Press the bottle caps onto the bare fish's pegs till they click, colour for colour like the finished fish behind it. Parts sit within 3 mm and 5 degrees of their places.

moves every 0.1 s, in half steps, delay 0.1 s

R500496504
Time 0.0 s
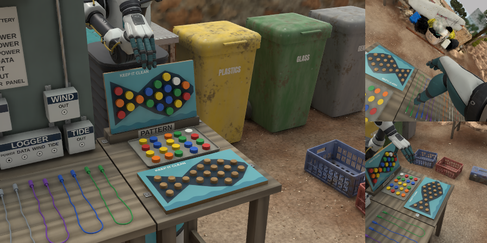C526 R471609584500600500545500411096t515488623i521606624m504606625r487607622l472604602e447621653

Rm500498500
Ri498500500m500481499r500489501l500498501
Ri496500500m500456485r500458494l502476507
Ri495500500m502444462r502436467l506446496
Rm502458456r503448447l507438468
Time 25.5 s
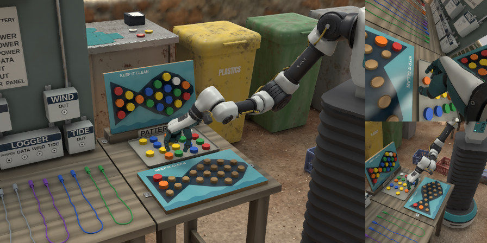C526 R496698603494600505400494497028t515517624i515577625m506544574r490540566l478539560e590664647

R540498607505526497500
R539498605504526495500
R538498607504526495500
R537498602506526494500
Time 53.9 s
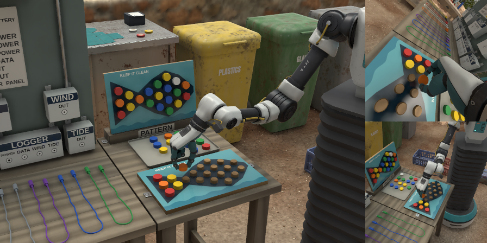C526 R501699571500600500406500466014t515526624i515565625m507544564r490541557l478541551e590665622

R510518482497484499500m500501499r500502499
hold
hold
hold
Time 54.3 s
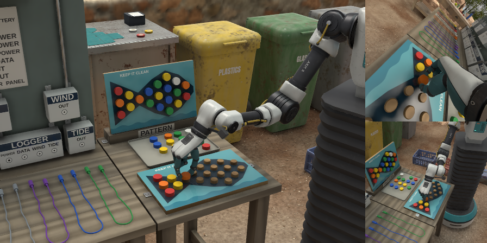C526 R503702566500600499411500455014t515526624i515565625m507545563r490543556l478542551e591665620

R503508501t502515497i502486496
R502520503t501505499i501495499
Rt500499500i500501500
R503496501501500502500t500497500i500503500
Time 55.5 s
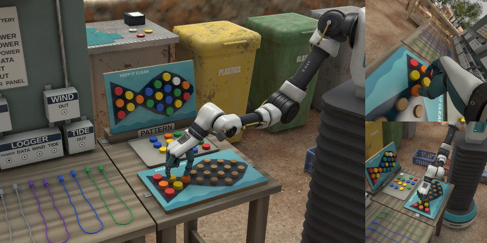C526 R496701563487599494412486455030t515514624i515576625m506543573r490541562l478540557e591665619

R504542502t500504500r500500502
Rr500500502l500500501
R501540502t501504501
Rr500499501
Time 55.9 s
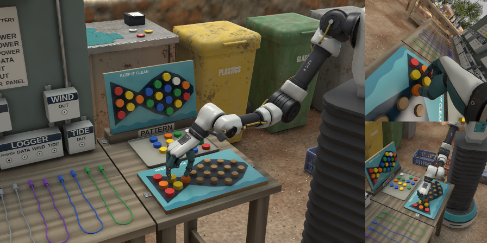C526 R496701563488599494412486455030t514515623i515576625m506543574r490541565l478540559e590665619

Rr500499501l501499501
R502522503t501506501
R502490503
R498472516t501506501
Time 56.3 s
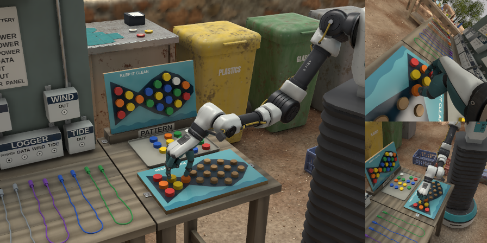C526 R496701563489599494412488455029t515516624i515576625m506543574r490540566l479539560e590664619

R491470537501500502500t500503501
R484482567502500499500t500498500
R476490596502500496500
R470494612502500496500
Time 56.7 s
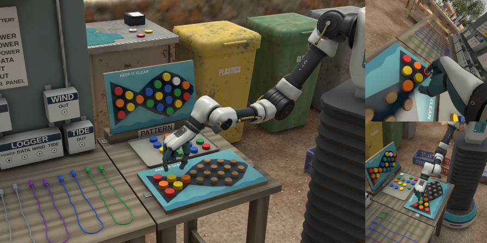C526 R493698572490599495411489455025t515519625i515576625m506543574r490540566l479539560e588664625

R464496618502500496500
R463496616501500494500
R465496615503500493500t500499500
R466494617504500495500
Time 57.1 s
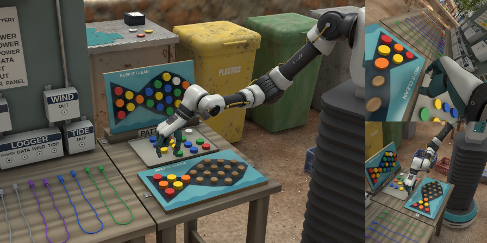C526 R486698596493600497411492455027t515518625i515576625m506543574r490540566l479539560e582659645

R468496616504500495500
R468498613504500495500
R468504606503500493500
R474512588
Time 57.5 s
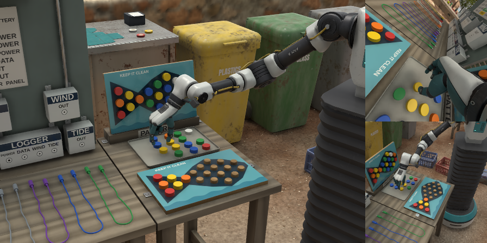C526 R480698619497600499411497455028t515517625i515576625m506543574r490540566l479539560e577648661

R482522561502500496500
R493522533
R499510510
hold
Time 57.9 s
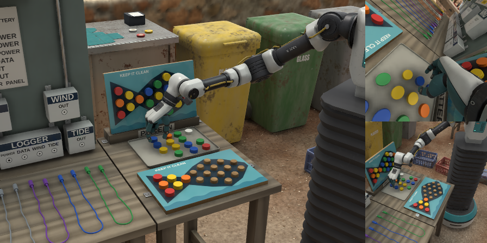C526 R476702630500600500411500454028t515517625i515576625m506543574r490540566l479539560e575644664

hold
R502510499t500506500i500495500
R502526499500502500500
R502530499t500506500i500495500
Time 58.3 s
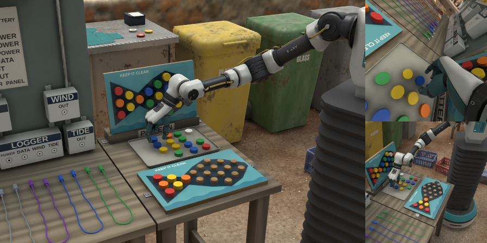C526 R476704630500600500411500455024t515520625i515574625m506543574r490540566l479539560e575644664

R503520498t500505500i500495500
R502508499t500505500i500495500
R503502498t500505500i500495500
R503496501t500506500i500494500
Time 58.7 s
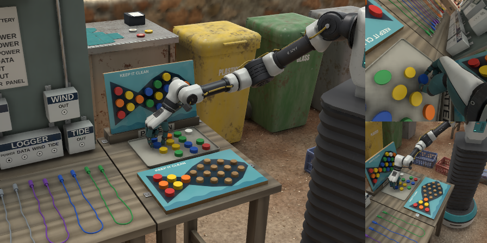C526 R476708630500600500411500455016t515525625i515569626m506543574r490540566l479539560e575646660

R504492500t500507498i501493498r500500499l500500499
R503476498t501513496i502487496m500500497r500500497l500500498
R507462493t502518494i503482494l501500497
R516456478m500500497r500500497
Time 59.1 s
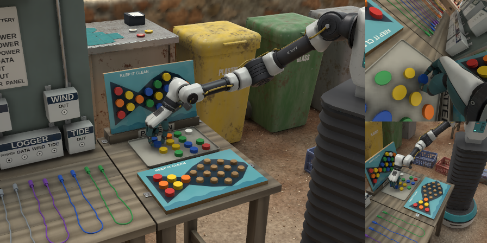C526 R476706630500600500411500455013t515527624i516567625m506544572r490540564l479539558e575646661

R530460457t502519494i502482494m500500497r500500497l501501497
R544466431m500500497r500500497
R555472415t501512497i501487497m500500497r500500497l500500498
R561484406t501514496i502486496m500500497r500500497l500500498
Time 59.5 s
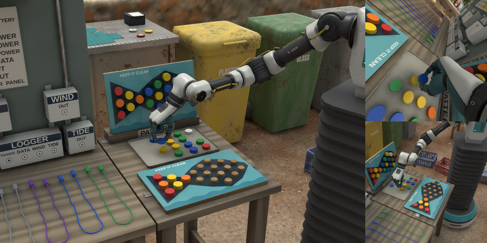C526 R482699620499600500411500455012t515528624i515567625m506544569r490540561l479540555e577646665

R561490406t501516496i502484496m500500497l500500498
R560496404t501518495i503481495m500500497r500501497l500501498
R560496404t501519494i503480494m500500497l500501498
R561498406t501517495i503483495m500501498
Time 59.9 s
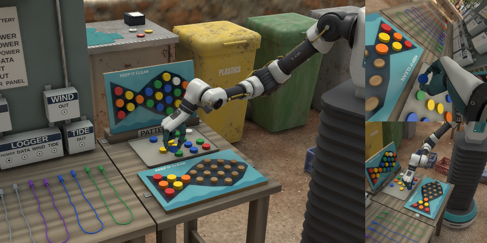C526 R494698601499600500410500455012t515528624i515567625m506544565r491540558l479540553e582655658

R561498406t501515496i502485496m500501498r499501499l500501499
R557500411t501512497i502487497m500501499l500501499
R551504420t500508498i501491498r499501499
R539516439r500502499
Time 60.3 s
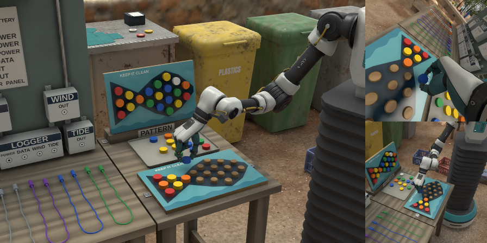C526 R505698583499600500410500455013t515528624i515568626m506545563r490541557l478541551e590665642

R526522459
R514518481t501509498
hold
hold
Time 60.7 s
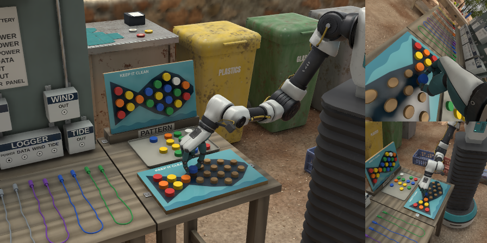C526 R509702576500600500411500455014t515527624i515568626m506545563r490543556l478542551e595668633

hold
hold
R504510502t500505499i501495499
R503522505t499500500i500499500
Rt500498500i500502500
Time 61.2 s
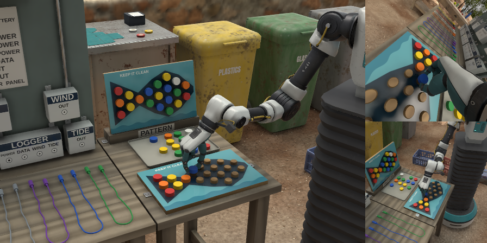C526 R509703576500600500411500455014t515527624i515568626m506545563r490543556l478542551e596669633

R501496502t500496500i500504500
R502476499498500504500t500491500i500509500m500499503r500499502l500499501
R495466496495498510500m500499507r500497503l501497503
R477472486492498517500i500504500m500498507r500498506l501498505
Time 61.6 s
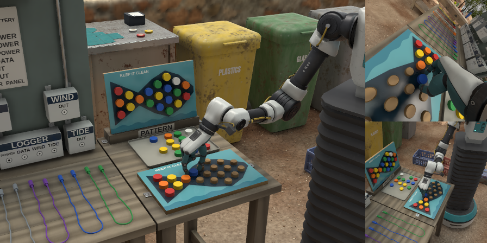C526 R509704577499600500411499455021t515522624i515572626m506545563r490543556l478541551e596669634

R460486478490498518500t500498500m500499507r500499504
R468506480491500513500m500500505
R487522491r500501504l500501503
R502530499m500501502l500500504
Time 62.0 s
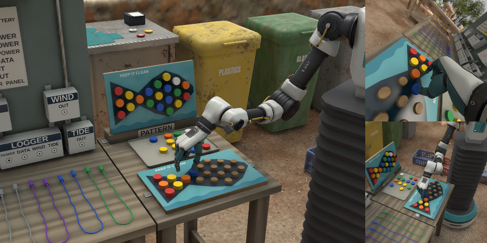C526 R503701573489599494412487455028t515517624i515576626m506543572r490541561l479539556e595668633

R504540502t501502500
R503542501t501502500r500500502
Rr500499501
Rt502502501
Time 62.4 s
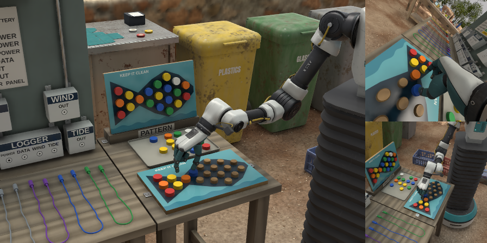C526 R503701573488599493412486455028t514516624i515576626m506544574r490541565l479539559e595668632

hold
hold
R504506502t502504502
R503478508t503505502
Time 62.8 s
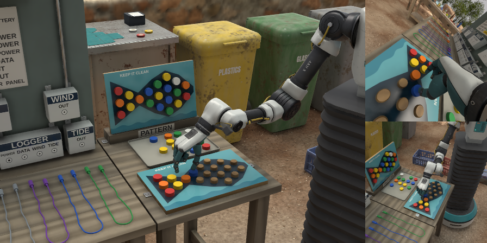C526 R503701573489599494412487455030t514515624i515576626m506544574r490540566l479539560e594668631

R496470524501500502500
R494474547502500499500t501500500
R494488575502500496500t499498499
R490494599504500495500
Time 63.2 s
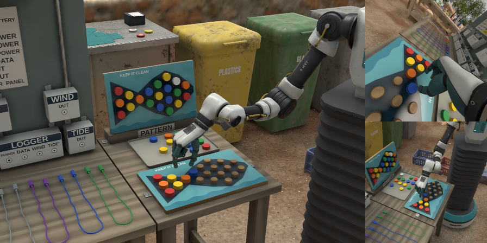C526 R501698577490599495412489455025t516520625i515576626m506544574r490540566l479539560e592667637

R486494611505500492500
R485498610505500492500
R485502602503500493500
R487508591505500492500
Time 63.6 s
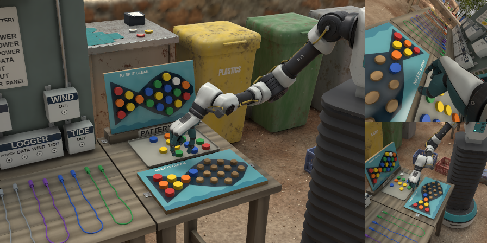C526 R499698598495600497411494455027t515517624i515576626m506544574r490540566l479539560e587658659

R491516568503500493500
R495522544503500493500
R498518523
hold
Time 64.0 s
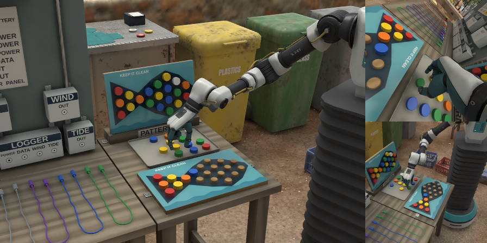C526 R497701613500600499411499454028t515517624i515576626m506544574r490540566l479539560e585649671

hold
hold
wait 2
R501498497
hold
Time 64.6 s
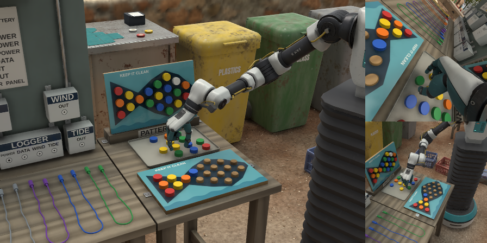C526 R497702614500600500411500454028t515517624i515576626m506544574r490540566l479539560e585649672

hold
hold
R503512498t499505500i500494500
R503524498501502502500
R503528498t500505500i500494500
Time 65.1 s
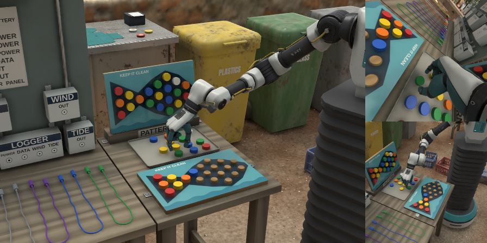C526 R497703614500600500411500454026t515518624i515575626m506544574r490540566l479539560e585650671

R502518499t500505500i500493500
R502510499t500504500i500494500
Rt500504500i500493500
Rt500501499i500497499
